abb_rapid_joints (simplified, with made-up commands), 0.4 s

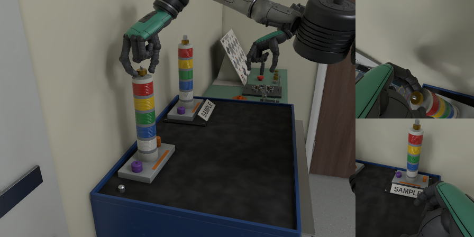R joints 54 96 -49 131 -96 45 -121, 426 -253 171, 7 49 -87, 99 -14 0, 39, tips 15 9 125, 15 84 126, 6 44 74, -10 40 66, -21 39 59. L joints 101 4 -76 33 47 -93 68, 686 145 261, 1 1 -100, -71 -70 -1, 30, tips 15 -25 124, 24 -70 125, 6 -70 125, -10 -41 65, -22 -40 58. Torso joints 350. Base. Camera 399 823 461, 26 -87 -41, -96 -28 -3
T_ROB_R: MoveAbsJ [53.7,96.3,-49.3,130.8,-96.2,44.5,-121.1], v10, fine, tool0;
T_ROB_R: g_MoveTo 39.4;
T_ROB_R: Set_thumb [15.4,9.4,124.5];
T_ROB_R: Set_index [15.2,83.8,125.7];
T_ROB_R: Set_middle [6.5,43.7,74.4];
T_ROB_R: Set_ring [-10.0,40.1,65.7];
T_ROB_R: Set_little [-21.4,39.0,59.2];
T_ROB_L: MoveAbsJ [101.4,3.7,-75.8,32.8,46.7,-92.7,67.7], v10, fine, tool0;
T_ROB_L: g_MoveTo 30.1;
T_ROB_L: Set_thumb [15.4,-24.6,123.9];
T_ROB_L: Set_index [24.1,-69.8,125.5];
T_ROB_L: Set_middle [6.4,-69.6,125.2];
T_ROB_L: Set_ring [-9.9,-40.9,64.7];
T_ROB_L: Set_little [-21.7,-40.1,57.7];
Set_torso [350.0];
Set_base [0.0,0.0,0.0];

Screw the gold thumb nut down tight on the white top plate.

T_ROB_R: MoveAbsJ [53.7,96.4,-49.3,130.8,-96.2,44.5,-121.1], v10, fine, tool0;
T_ROB_R: g_MoveTo 39.5;
T_ROB_R: Set_thumb [15.5,9.5,124.5];
T_ROB_R: Set_index [15.3,84.0,125.7];
T_ROB_R: Set_middle [6.5,43.7,73.7];
T_ROB_R: Set_ring [-10.1,40.3,65.7];
T_ROB_R: Set_little [-21.1,39.0,59.2];
T_ROB_L: MoveAbsJ [101.4,3.6,-75.9,32.8,46.7,-92.8,67.5], v10, fine, tool0;
T_ROB_L: g_MoveTo 27.8;
T_ROB_L: Set_thumb [15.6,-24.9,123.9];
T_ROB_L: Set_index [24.1,-66.8,125.5];
T_ROB_L: Set_middle [6.4,-67.6,125.2];
T_ROB_L: Set_ring [-9.9,-39.9,65.7];
T_ROB_L: Set_little [-20.9,-39.1,59.3];
Set_base [0.0,0.1,0.0];
